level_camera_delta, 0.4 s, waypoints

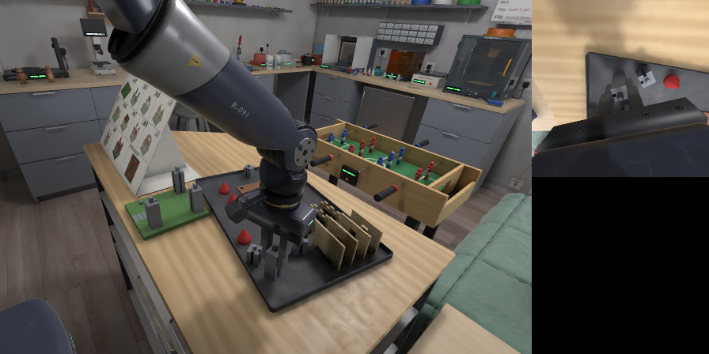R 38 374 364, 0 100 0, -82 0 58, 24. Base. Camera 429, 3 50 87, 100 -6 0

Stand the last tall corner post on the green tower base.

R498481501500501500491
